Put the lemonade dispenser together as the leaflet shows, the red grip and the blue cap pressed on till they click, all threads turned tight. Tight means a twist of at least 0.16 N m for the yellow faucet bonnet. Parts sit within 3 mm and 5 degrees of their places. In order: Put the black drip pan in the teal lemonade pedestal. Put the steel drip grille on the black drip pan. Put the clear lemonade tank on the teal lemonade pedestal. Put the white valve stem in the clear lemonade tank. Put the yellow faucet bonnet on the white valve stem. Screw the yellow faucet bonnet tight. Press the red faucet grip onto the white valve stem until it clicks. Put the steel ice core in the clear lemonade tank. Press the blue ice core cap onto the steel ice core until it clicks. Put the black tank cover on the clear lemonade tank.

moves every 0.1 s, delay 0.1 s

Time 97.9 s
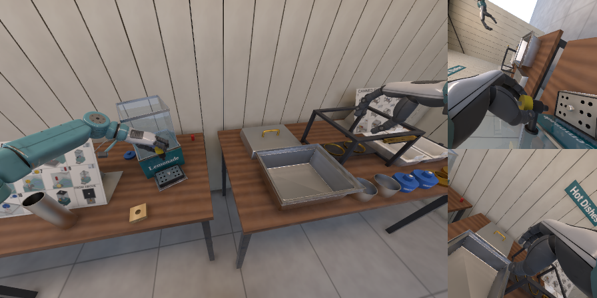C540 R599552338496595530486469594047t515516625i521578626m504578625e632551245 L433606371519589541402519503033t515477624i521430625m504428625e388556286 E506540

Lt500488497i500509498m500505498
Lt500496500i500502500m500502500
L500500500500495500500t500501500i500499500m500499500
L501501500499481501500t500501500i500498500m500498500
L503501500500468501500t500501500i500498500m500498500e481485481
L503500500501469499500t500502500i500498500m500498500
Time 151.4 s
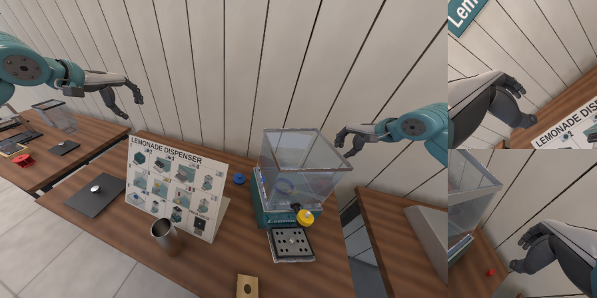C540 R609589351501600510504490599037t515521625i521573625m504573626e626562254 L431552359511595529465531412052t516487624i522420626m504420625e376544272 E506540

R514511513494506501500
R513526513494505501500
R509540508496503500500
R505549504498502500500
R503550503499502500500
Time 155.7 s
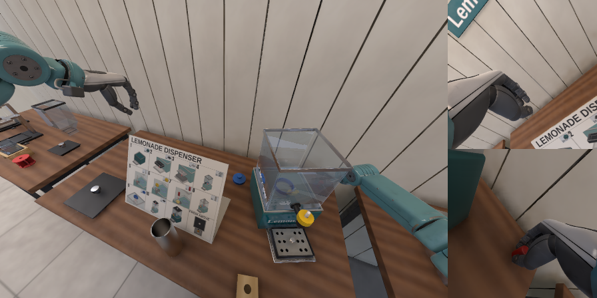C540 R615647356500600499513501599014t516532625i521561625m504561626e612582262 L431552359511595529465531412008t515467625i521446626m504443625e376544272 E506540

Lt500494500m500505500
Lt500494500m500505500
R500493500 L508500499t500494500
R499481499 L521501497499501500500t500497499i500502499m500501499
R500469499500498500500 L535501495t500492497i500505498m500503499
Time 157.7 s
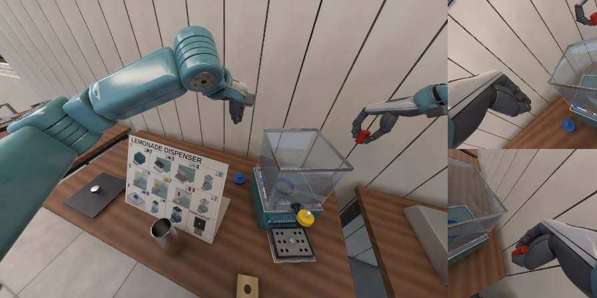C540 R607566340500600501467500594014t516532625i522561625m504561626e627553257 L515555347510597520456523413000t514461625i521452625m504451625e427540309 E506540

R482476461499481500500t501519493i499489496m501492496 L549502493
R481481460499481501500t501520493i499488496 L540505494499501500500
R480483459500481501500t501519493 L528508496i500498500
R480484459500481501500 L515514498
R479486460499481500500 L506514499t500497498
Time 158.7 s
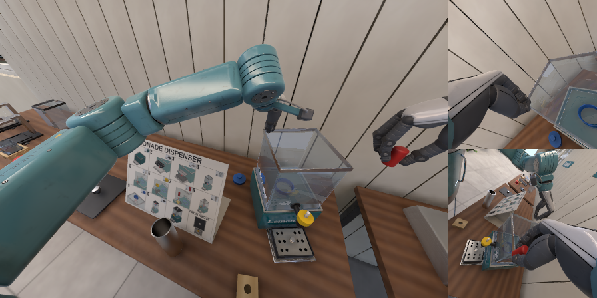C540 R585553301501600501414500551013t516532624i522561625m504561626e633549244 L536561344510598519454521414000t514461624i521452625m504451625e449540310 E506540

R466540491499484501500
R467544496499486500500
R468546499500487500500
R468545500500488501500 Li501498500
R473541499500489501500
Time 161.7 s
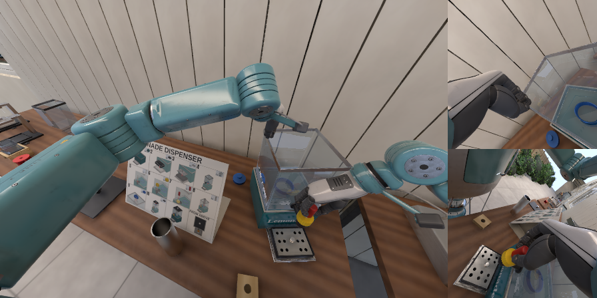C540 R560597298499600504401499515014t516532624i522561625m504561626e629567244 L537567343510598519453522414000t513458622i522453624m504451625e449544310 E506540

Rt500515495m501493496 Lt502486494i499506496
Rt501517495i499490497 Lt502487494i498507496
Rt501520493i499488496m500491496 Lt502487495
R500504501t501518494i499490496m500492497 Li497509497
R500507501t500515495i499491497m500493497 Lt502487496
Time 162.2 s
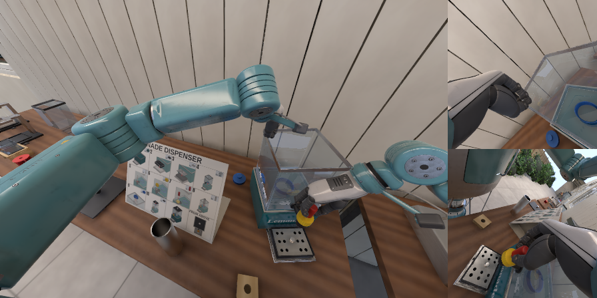C540 R560597298499600503401499515013t516532624i522560625m504561625e629567244 L537567343510598519453521414000t514454621i524451624m504451624e449544310 E506540

R501509501i499492497 Li496510496
R501511501t501517495i499491497m501493497 Lt503488495
R501512501t501519494i499490496m501493497
R501513501t501520493i499489496 Lt503488495
R501513500m500493498 Li497511495
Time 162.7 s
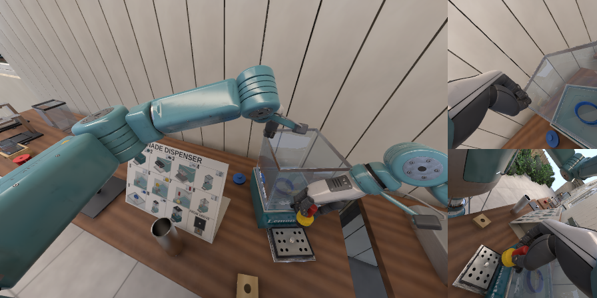C540 R560598298499600504401498515013t516532624i521560624m504560625e629567244 L537567344510598519453522414000t514452621i523451625m504450625e449544310 E506540

hold
R501507501
R501502501
R501498501
R501495501
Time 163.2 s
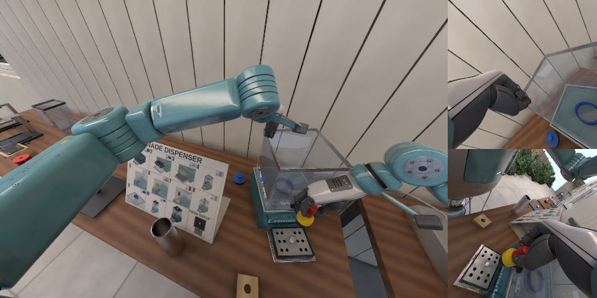C540 R560598298499600504401499515013t516532624i521560624m503560625e629567244 L537567343510598519453522414000t514452621i522451625m504450624e449544310 E506540

R500493501t501517495i500491497m501493497
R500492501t501514496i500492498m501494498
hold
Rt501515495
Rt501517495i499490497m501493497
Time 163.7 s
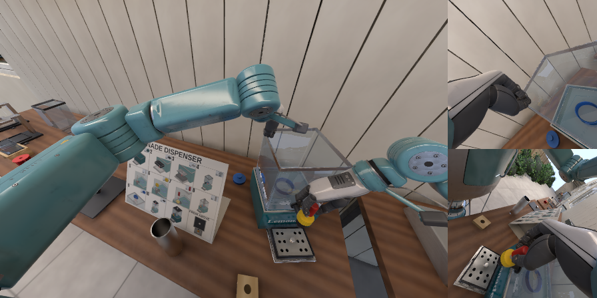C540 R560595298499600503401499515014t516532624i522560625m504561626e629567245 L537567343510598519453522414000t513452621i522451625m504450625e449544310 E506540

Rt501519494i499489496m501492496
Rt501520493
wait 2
R500501500 L500504500
R500504500 L500502500
R500506500 L500498501
R500506500 L500494501t504487495e500493500
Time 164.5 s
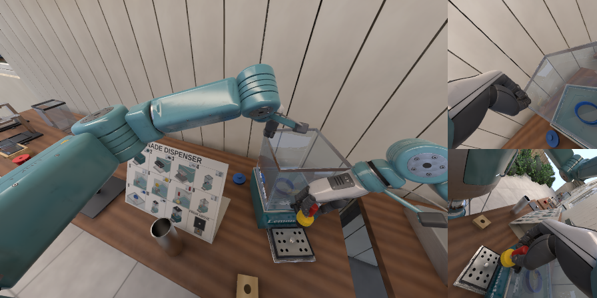C540 R559596298499600504401499515013t516532624i522560625m504561626e629567244 L537567343510598519453521414000t513453622i522451625m504450625e449544310 E506540

R500504500t501514496i499493498m500493498 L500494500i498512495
R500502500 L500497500
Ri499492497
hold
Lt503488495i496510495
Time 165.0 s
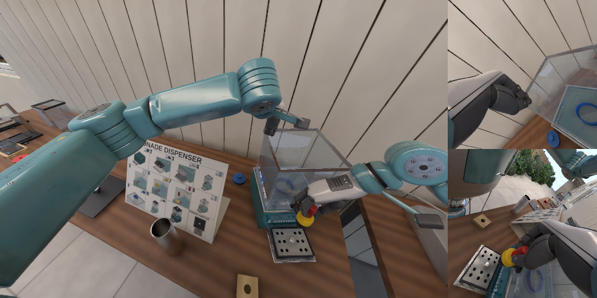C540 R559597298499600503401499515014t516532625i522560625m504560626e629567244 L537565343510598519453521414000t514452622i523452625m504450625e449542310 E506540

hold
hold
Lt503496498i500506498m500503499
Rt500508498i499496499m500497499 L498495500t503504500i502500500m500501500
R500500500t500501500i500499500m500499500 L492484501t502504500m500501500
R500499500t500499500i500501500m500501500 L480479503i501500500
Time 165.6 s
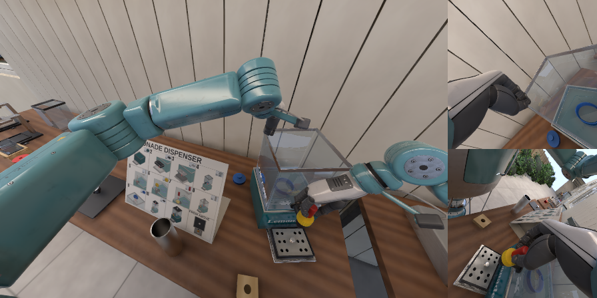C540 R559597298499600503401499515014t516531625i522560625m504560626e629567244 L536565343510598518453521414000t512454622i522450625m503449626e449541310 E506540

R500499500t500499500i500501500m500502500 L463485505501499499500t501502500
R500499500t500498500i500502500m500502500 L449492506502498499500
R500499500t500498500i500503500m500503500 L443495507e448502495
R500494500t500493499i500508499m500509499 L443496507501498500500t501502501e447500491
R500484500t500489499i500513500m500513499 L443496507501498499500
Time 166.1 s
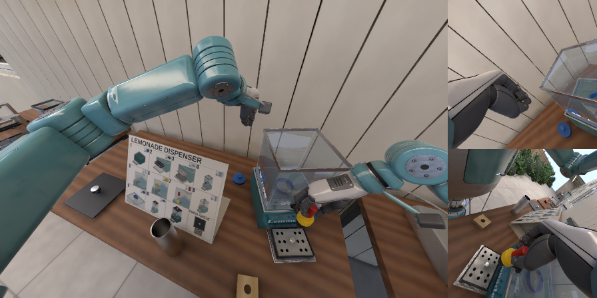C540 R560597298499600503401499515020t516528625i522563625m504563626e629567244 L516558346511597521455523414000t513456621i523450625m503450626e431541309 E506540

R500473500t499485499i500517500m500516499 L443497507501498499500
R500464500t499483500i499518501m500516500 L443496507501498500500
R499457500t500484500i499516500m500515500 L444496507501498500500
R497449500500501500500t500490500i500509500 L444496507501498500500
R488451501500505500500 L443497507501498500500
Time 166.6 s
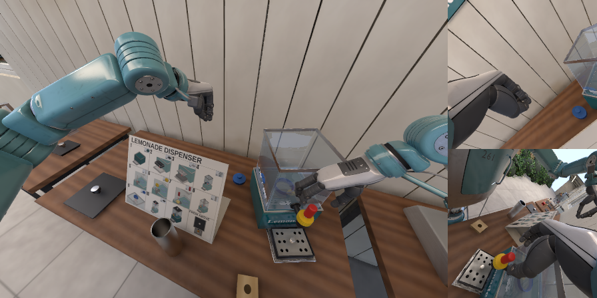C540 R559582298499600504401499515063t515508624i521587626m504586625e629563249 L486556350511597524458526413000t513456622i523450625m503450626e404543300 E506540

R473463501499511500500i500501500e489484529 L442496507501498499500e460500469
R461478502499516500500 L443496507501498499500
R454490502499519500500 L443496507501498500500
R452498502499520501500 L443496507501498500500t500502500
R452500502499520501500 L443496507502498499500i500499500
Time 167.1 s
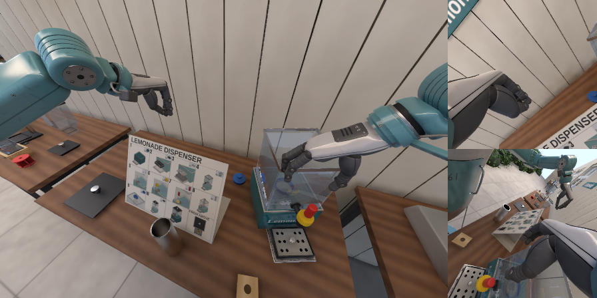C540 R545565299500600503406499535072t515503624i521590625m504590625e622555265 L456553354511596526462529412000t513456622i523450625m503450626e385544284 E506540

R452501502500520501500 L449497506502498499500
R452502502500520501500 L459498505501498500500
R453506502499519501500 L473498504
R453513502499519501500 L487499502i500501500
R454521502500520501500 Lt500500501
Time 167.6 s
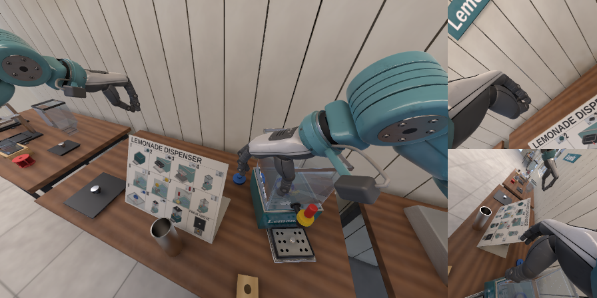C540 R519566300501600501425500566072t515503624i521590625m504590625e603551283 L433552357511595529464531412000t513457621i523449625m503450626e376544271 E506540

R455529501500519501500
R458535501500518501500
R461540501499516500500e458506511 Lm501501499
R467539501499514500500e465504507
R475533501500511501500e473508503
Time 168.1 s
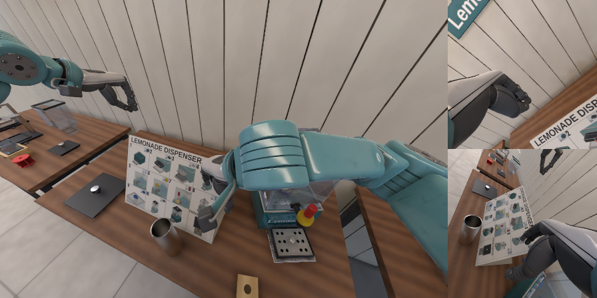C540 R496582300501600500450500587072t515503624i521590625m504590625e578553294 L432552357511595529465531412000t513457622i523449626m503450626e375544271 E506540

R484523501500507501500e481511501 Li499502499
R493511501
hold
hold
hold
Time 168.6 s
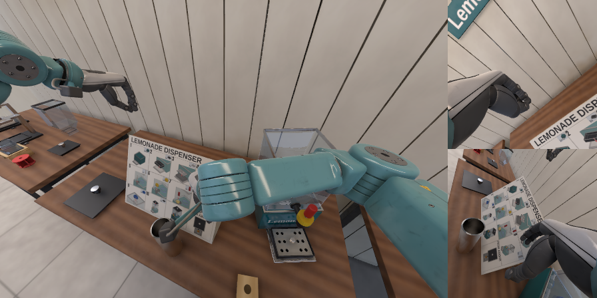C540 R488592301500600500460500592072t515503624i521590625m504590625e569556295 L432552357511595529465531412000t513457622i522450625m504450625e375544271 E506540

B498503500
B494513499
B489528499
B484541498
R496500499 B481548498
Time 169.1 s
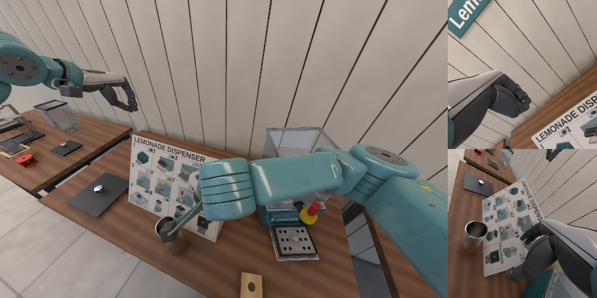C540 R488592301500600500460500592072t515503624i521590625m504590625e568556295 L431552357511595529464531412000t513457622i522450625m504450625e374544271 E506540

B481549498
B484543498
B488531498
B493516499
hold
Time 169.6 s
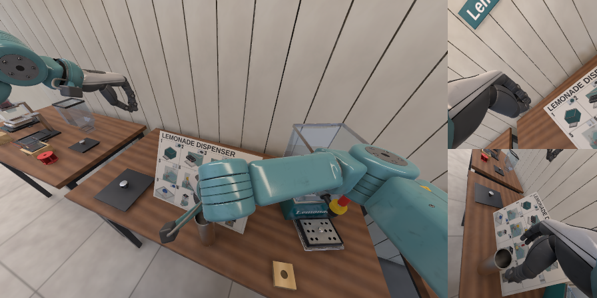C540 R489592301500600500460500592072t515503624i521590625m504590625e570556295 L432552357512595529465531412000t513457622i522450625m504450625e376544271 E506540

Lt500499500
hold
hold
hold
hold
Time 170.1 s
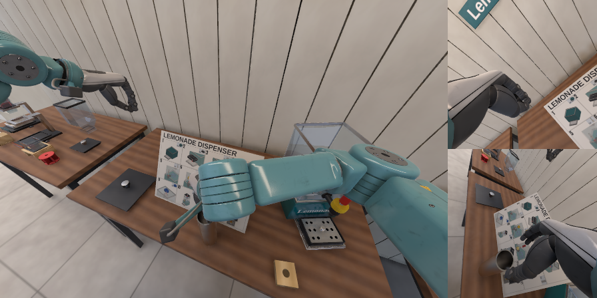C540 R489592301500600500460500592072t515503624i521590625m504590625e569556295 L432552357511595529465531412000t513457622i522449625m504450625e375544271 E506540

hold
hold
R500501500
R499506501
R499511501
R499514500
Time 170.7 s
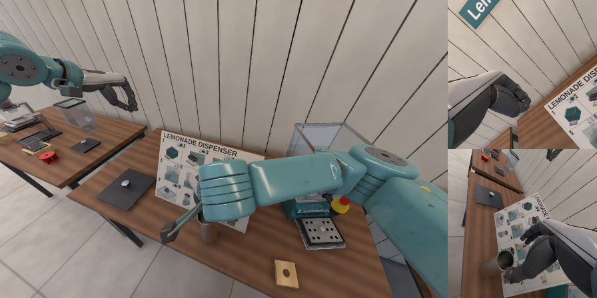C540 R488593301500600500460500592072t515503624i521590625m504590625e569557295 L432552357511595529465531412000t513457622i522449625m504450625e375544271 E506540

R500514500
R500509500
hold
hold
hold
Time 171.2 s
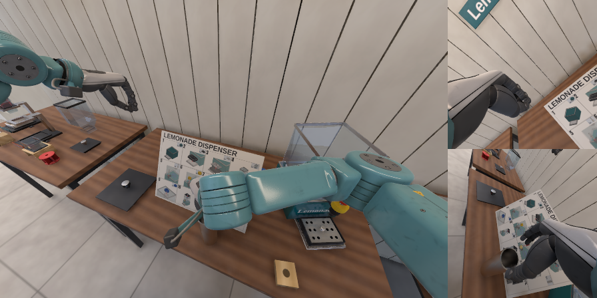C540 R488598301500600500460500592072t515503624i521590625m504590625e570560294 L432552357511595529465531412000t513457622i522449625m504450625e375544271 E506540

R500511500500501500500
R500522500
R500526499
R500523499 Lt499500500
R500520500
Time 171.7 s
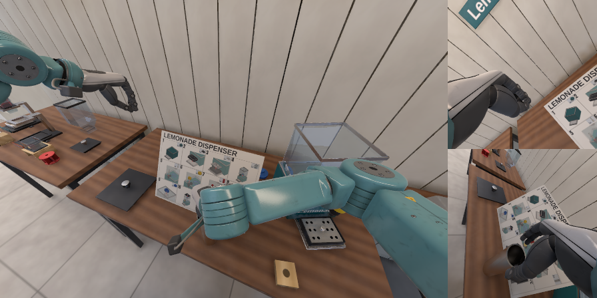C540 R488606301500600500461500592072t515503624i521590625m504590625e570564293 L432552357511595529465531412000t513457622i522449625m504450625e375544271 E506540

R500516500
R500509500e501502499
Re501497501
hold
R500500500
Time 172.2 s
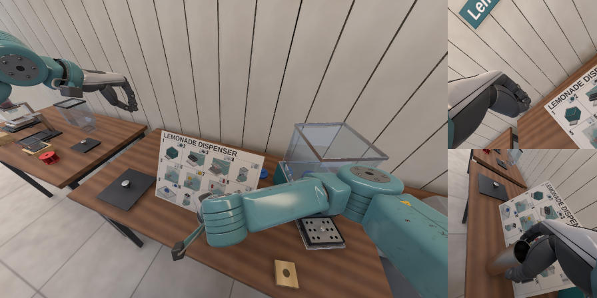C540 R488612301500600500461500592072t515503624i521590625m504590625e570567292 L432552357511595529465531412000t513457622i522449625m504450625e375544271 E506540

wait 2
Rt500506500i500495500m500495500
hold
Rt500506500i500495500m500495500
Rt500505500i500495500m500495500
Rt500505500i500495500m500495500
Rt500504500i500495500m500495500
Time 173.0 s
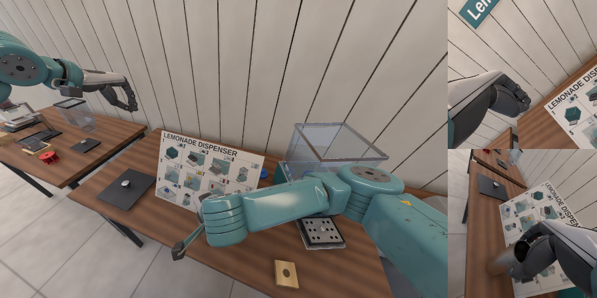C540 R488612301500600500461500592060t515510624i521584625m504584625e570567292 L432552357511595529465531412000t513457622i522449625m504450625e375544271 E506540

Rt500504500i500495500m500495500
Rt500504500i500495500m500495500
Rt500501500i500499500m501500500
Rt500507500i500497500m500499500
Rt501513499i500493499m500497499
Rt501516498i500490499m500494499
R501493501
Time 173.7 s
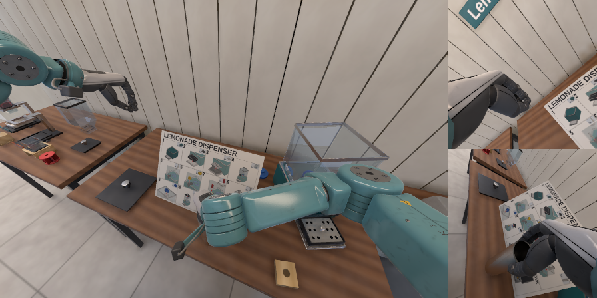C540 R488612301500600500461500592050t515514624i521579626m504580626e570567292 L432552357511595529465531412000t513457622i522449625m504450625e375544271 E506540

R503481501t501516497i499489498m500492498
R509469502 Li499503500
R518462503
R526458505500501500500
R533456506
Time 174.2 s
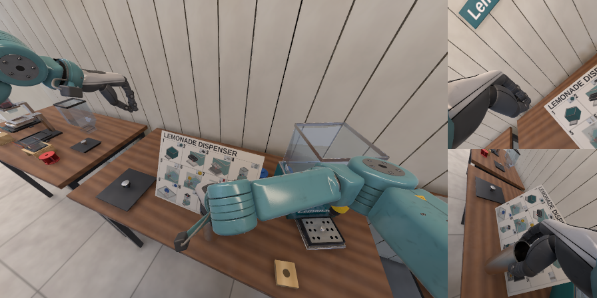C540 R492601302500600500461500592049t516514624i521578625m503579625e574561293 L432552357511595529465531412000t513457623i522450626m504450625e375544271 E506540

R536456506e534473495
R537456507500501500500e535472493
R537455507
R537456507
R537456507500501499500 Li500501500
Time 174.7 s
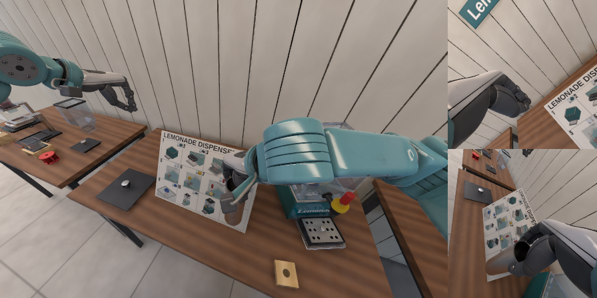C540 R511577305499600500463500593049t516514624i521577625m503579625e591548290 L432552357511595529465531412000t513458623i522451625m504450625e375544271 E506540

R537456506
R537455506
R537455507500501500500 Lt500500499
R537456507
R537456507t500517498i500490499m501494499
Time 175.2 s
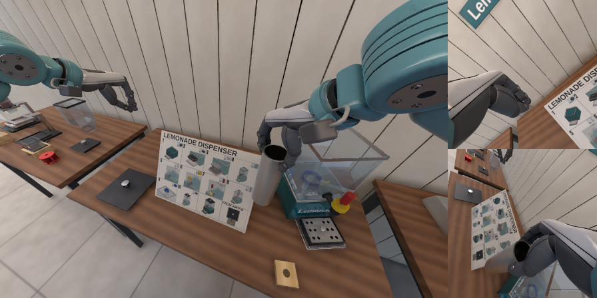C540 R530554308500600500464500593049t516514624i521577625m503579625e606537281 L432551357511595529465531412000t513457622i522450626m504450625e375544271 E506540

R537456507500501499500e517475480
R537456507e517472478
R537456506500501500500e513475479
R537456506500501500500e511477480
R538459510500502500500e507479483
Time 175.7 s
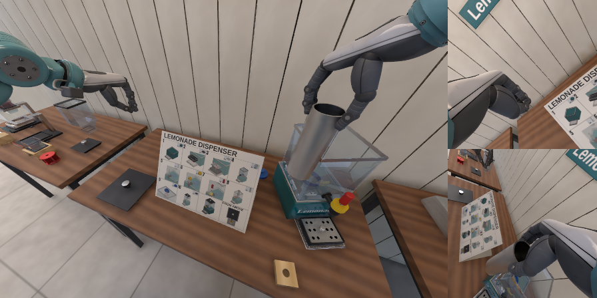C540 R550532312500600500465500594049t515515624i522578625m504579625e615526271 L432552357511595529465531412000t513458622i522450626m504450625e375544271 E506540

R539464514e504483487
R540477522500502499500e503488490
R539493533500503499500e503496494 Lt499499500
R537505541
R535510545501502500500 Li499502499
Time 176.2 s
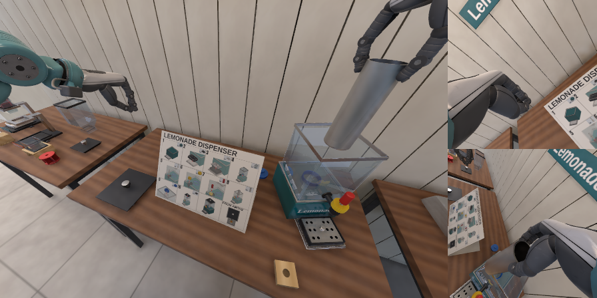C540 R571517322500600500468500595049t515515624i522578625m504579625e617518265 L432552357511595529465531412000t513458622i522450626m504450625e375544271 E506540

R531516543501502500500
R527524537
R520533527500501499500 Lt500499500
R510541515
R503545505
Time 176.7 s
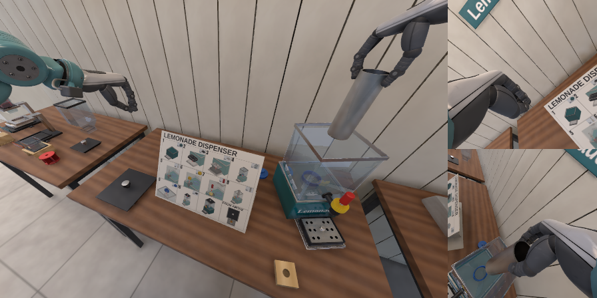C540 R586527341500600499470501596049t515515624i522578625m504579625e616524268 L432552357511595529465531412000t513458622i521450625m504450625e375544271 E506540

R500546500
R500547499
R500547500
R500546500
R500546500
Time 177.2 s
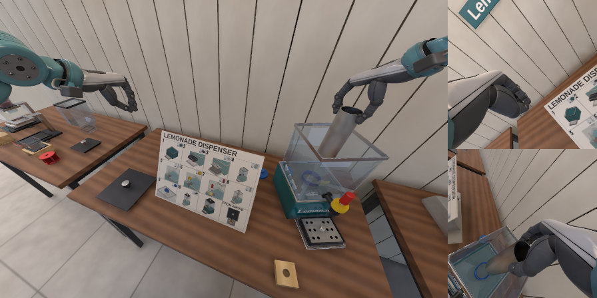C540 R587552343500600500471500596049t515515624i522578625m504579625e623538264 L432552357511595529464531412000t513458622i521450625m504450625e375544271 E506540

R499543500
R500536500
R500524499t502517498
R500511499
hold
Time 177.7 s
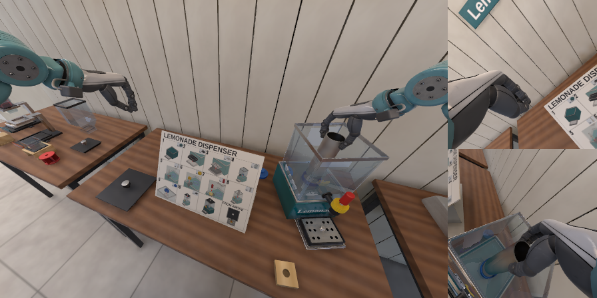C540 R587572343500600499471501596049t515515624i522578625m504579625e626547259 L432552357511595529465531412000t513458622i521450625m504450625e375544271 E506540

hold
hold
hold
hold
R500505501501500499500
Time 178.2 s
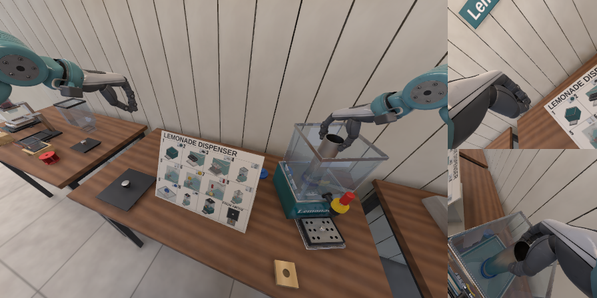C540 R587573343500600500471500596049t516515625i522578625m504579625e626547259 L432552357511595529465531412000t513458622i521450625m504450625e375544271 E506540

R500511501
R500514500500500499500
R500512500e501501498
R500511500e501499499 Li500502500
R500509500
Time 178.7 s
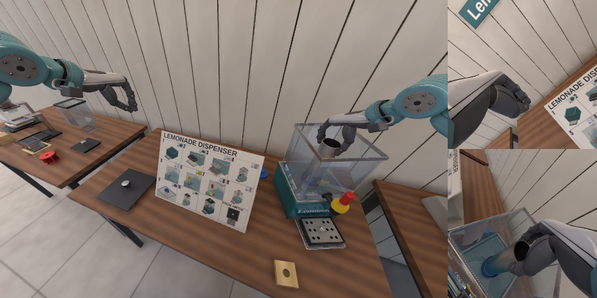C540 R587578343501600500471500596049t516515625i522578625m504579625e626549258 L432552357511595529465531412000t513458622i521450625m504450625e375544271 E506540

R500506500
hold
hold
R500500500
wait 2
Rt500509499i499495499m500497499 L507508502495500502500t499502500i500500499m500499500
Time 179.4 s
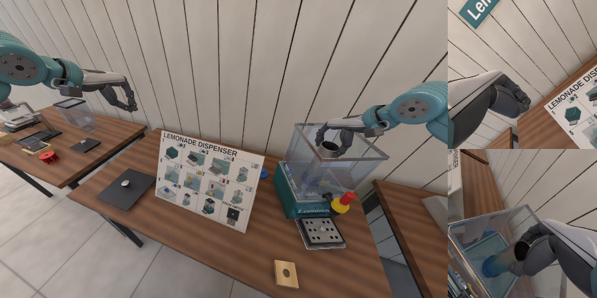C540 R587581343501600500471500596049t516515625i522578625m504579625e627549258 L432552357511595529465531412000t513458622i522450626m504450625e375544271 E506540

R500499500t500499500i500499500m500499500 L515518504490500504500t499511501i501491501m500490501
Ri500501500m500501500 L522526506486500506500t499521501i502480501m500480500
R500498500t500499500i500502500m500502500 L524529507484499506500t500521501i500477501m500484500
Rt500499500i500502500m500503500 L521525506486499506500t501514501i499485500m500486500
R500497500t500498500i500503500m500503500 L516519504489499504500
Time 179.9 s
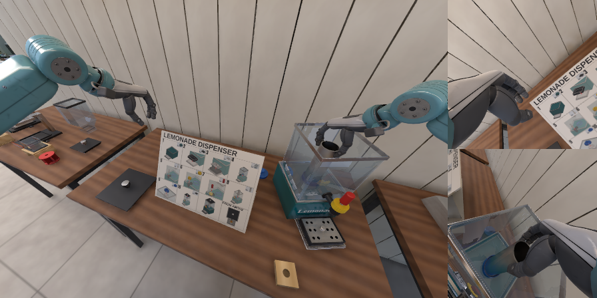C540 R587580343501600500471500596053t516512625i521580625m504581625e627548258 L440563359503600508463508407032t512478624i523430626m504432625e383545282 E506540

R500490500t500492500i500508500m500508500 L509510502494500502500t502502500i499498499
R500481500t500492500i500509500 L503503501498500501500
R500474499
R500470499 Lt501500500
R503469499502501500500
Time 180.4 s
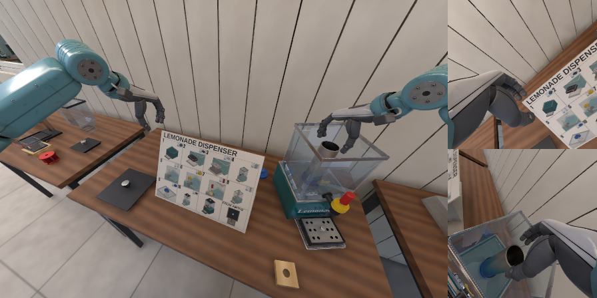C540 R588572343501600500471500596070t516504625i522589626m504589625e626546259 L444567359500600500464500407040t514481624i521426625m504426626e388546288 E506540

R506470498504503501500 Lt501499501
R513474495509505503500
R518478492513506504500
R521482491514506504500
R520483492514506504500
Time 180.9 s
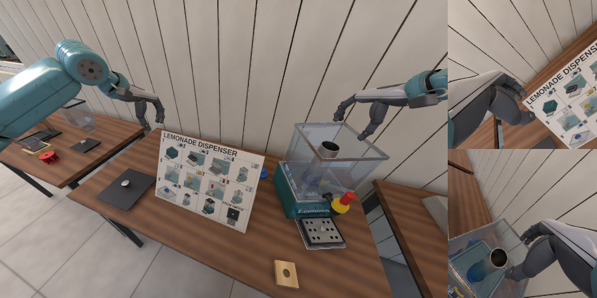C540 R593558341498599515478485596071t516504625i522590626m504589625e629543253 L443567359500600500464500407039t515480625i521426625m504426626e388546288 E506540

R516485494512506503500
R511490495509504502500
R506495497
hold
R500500500 L500500500
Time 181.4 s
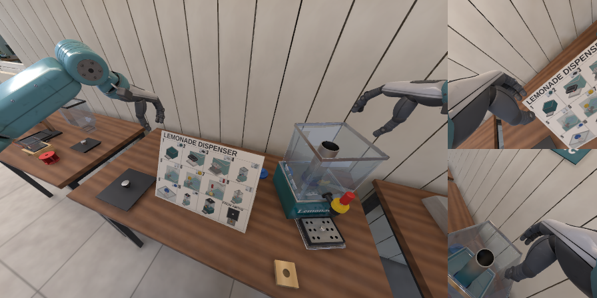C540 R599552339496595531486469594071t516504625i522590626m504589625e634543242 L443567359500600500464500407039t515480625i521426625m504426626e388546288 E506540

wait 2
B500502495
B501506487
B501511477
B501515468
B502519459
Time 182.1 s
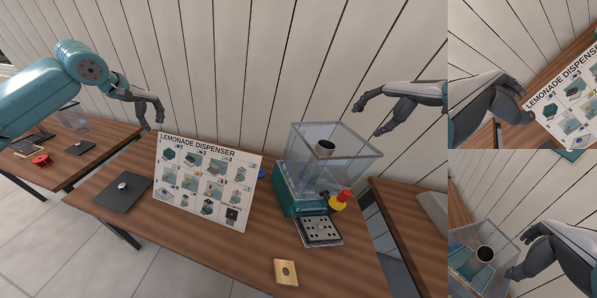C540 R599552339496595530486469594071t516504625i522590626m504589625e634543242 L443566359500600500464500407039t515480625i521426625m504426626e388546288 E506540

B503523451
B504526444
B504529438
B504532432
B504534427
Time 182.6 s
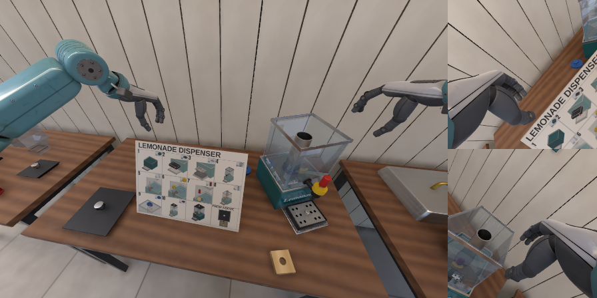C540 R599552339496595530486469594071t516504625i522590626m504589625e634543242 L443567359500600500464500407039t515480625i521426625m504426626e388546288 E506540

B505535423
B506537421
B506538420
B506537419
B505537420
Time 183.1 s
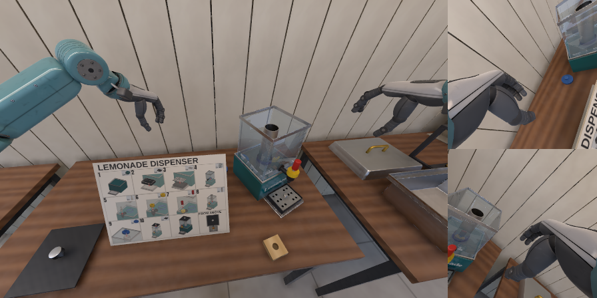C540 R599552339496595531486469594071t516504625i522590626m504589625e634543242 L444566359500600500464500407039t515480625i521426625m504426626e388546288 E506540

B505536422
B505535426
B505533430
B504530435
B504527440
